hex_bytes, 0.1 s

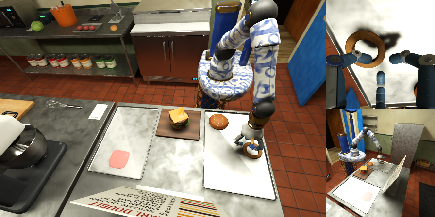R 337 727 364, 3 100 -6, -59 7 80, 38, tips 0 -27 133, 24 13 132, -23 14 133. Base. Camera 755, -8 75 65, 99 10 0

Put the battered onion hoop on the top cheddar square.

7FC80E8637CF7F1801BB2800800800800800800800800800800800800
